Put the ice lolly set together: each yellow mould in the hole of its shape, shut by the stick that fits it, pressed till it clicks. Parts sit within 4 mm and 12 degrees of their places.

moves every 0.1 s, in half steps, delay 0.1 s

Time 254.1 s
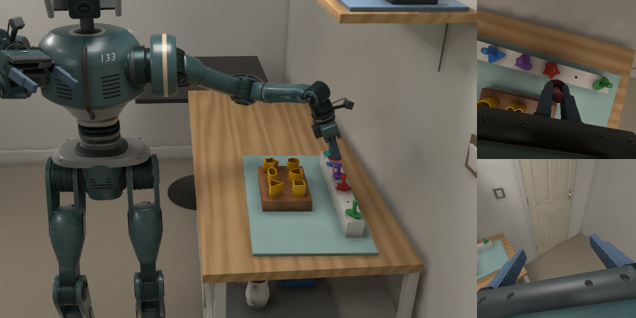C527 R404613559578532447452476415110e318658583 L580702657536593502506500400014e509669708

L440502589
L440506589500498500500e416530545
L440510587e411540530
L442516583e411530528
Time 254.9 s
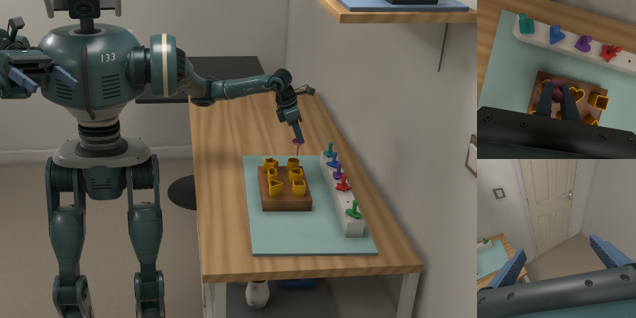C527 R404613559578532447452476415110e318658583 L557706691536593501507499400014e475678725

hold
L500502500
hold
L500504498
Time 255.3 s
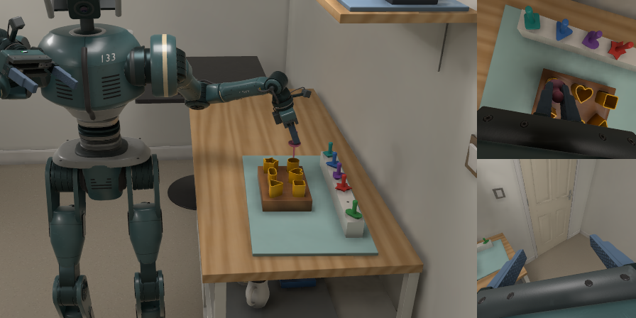C527 R404613559578532447452476415110e318658583 L555708694536593501507499400014e471680725

L500526498502500500500
L502552498
L500562498502500500500
L500556498
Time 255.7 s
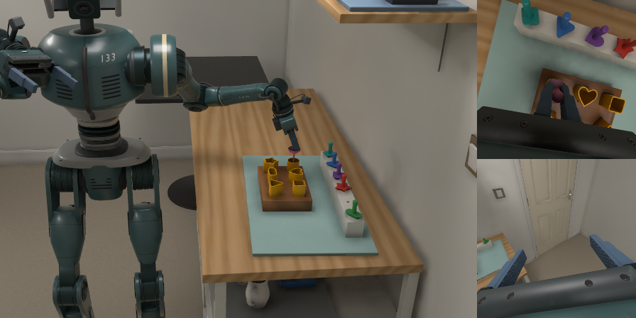C527 R404613559578532447452476415110e318658583 L556716693536593502507500400014e470682724

L500542500
L500530500
L500524500
L498522500
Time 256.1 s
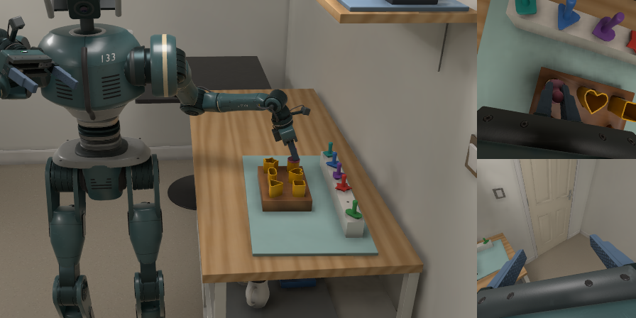C527 R404613559578532447452476415110e318658583 L556724693536593503507500400014e468685722

L500520500
hold
hold
L502510500
L500502500500500502516
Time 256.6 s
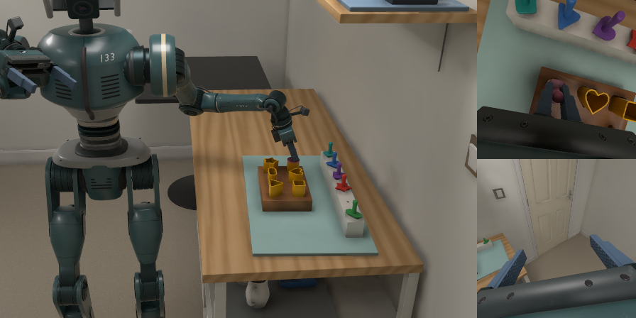C527 R404614559578532447452476415110e318658583 L555724693537593503507500400014e467685722

L500500498
hold
hold
L502496500
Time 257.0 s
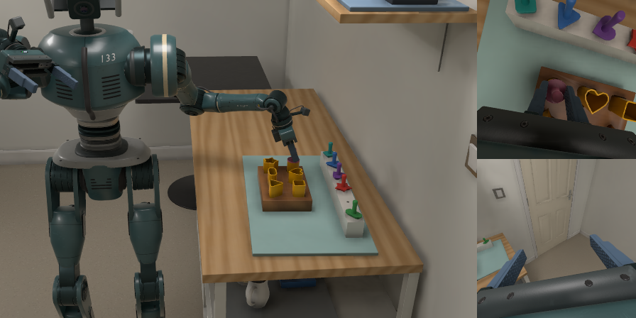C527 R404614559578532447452476416110e318658583 L555724693536593503507500400030e468685722

L502474500
L502446502
L500420500
L504410504500498500500e529474511
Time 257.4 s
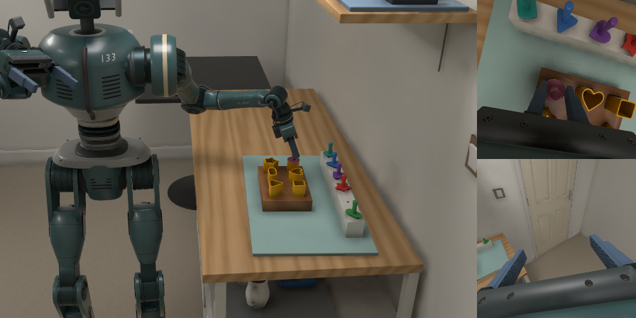C527 R404613559578532447452476415110e318658583 L556718693536593503506500400030e469683723

L532430523500496500500
L560462544500492500500
L579492555500490500500
L583510560500490500500e551488487
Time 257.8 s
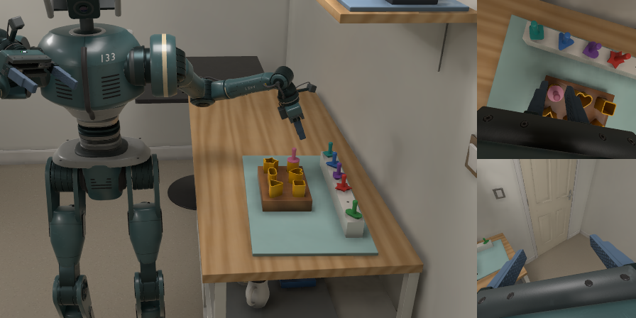C527 R404613558578532447452476415110e318658583 L560705696536593503508500400030e477677725

L583524560500492500500e551508470
L581534558500492498500e551508466
L577542555500492498500e551498470
L570546550502492498500
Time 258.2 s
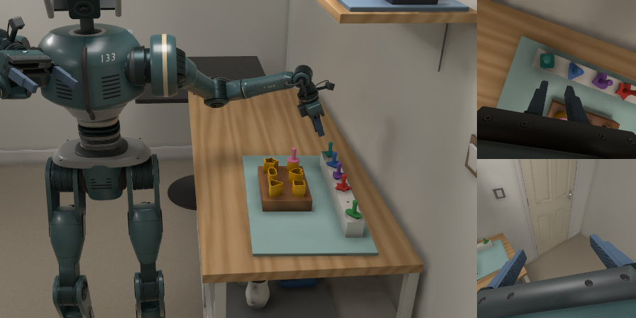C527 R404614559578532447452476415110e318658583 L577707709535593505515500401030e488677720

L551548537502492498500
L532542523
L515526511
hold
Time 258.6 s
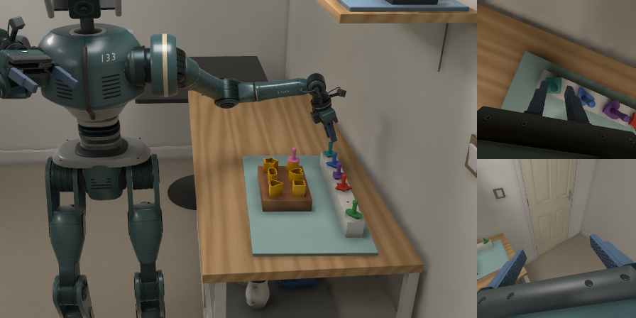C527 R404613559578532447452476415110e318658583 L591717719535593508521501402030e496675716

hold
L500500500
L500504500
L500522500
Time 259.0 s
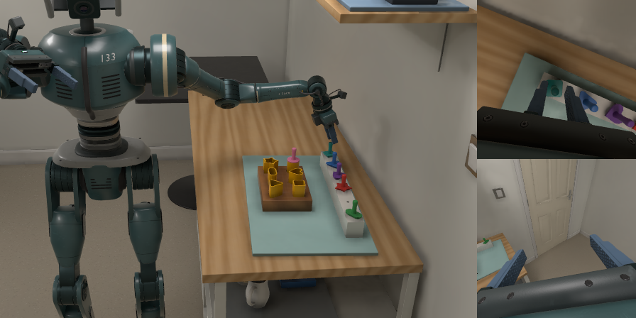C527 R404613559578532447452476415110e318658583 L591718719536593509521501402030e497675716

L500542498498498500500
L500550498
L500546500500500500492
L498530500
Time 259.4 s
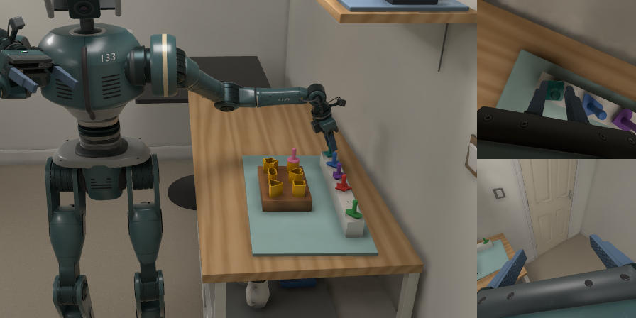C527 R404613559578532447452476415110e318658583 L592725719536593508522500402030e496677714

L498514500
hold
hold
L500500500500500500478
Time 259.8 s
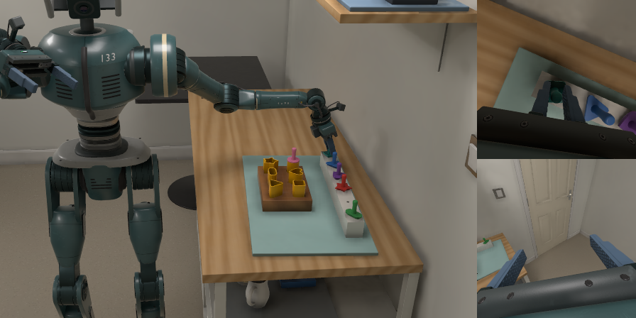C527 R404613559578532447452476415110e318658583 L591729719536593508521500402022e496678713

hold
hold
hold
L500496500
L500472500
